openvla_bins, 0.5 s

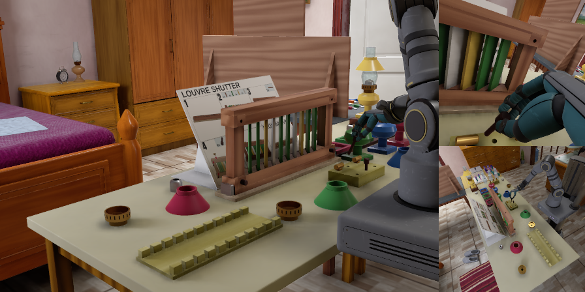R 397 -28 1442, -51 79 35, -11 -47 88, 7, tips 12 30 105, 21 50 106, 5 49 106. Base. Camera 479, -3 -97 -25

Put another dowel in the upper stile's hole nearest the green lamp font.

132 104 150 163 129 189 0 128 128 128 128 128 128 128 128 128 128 128 128
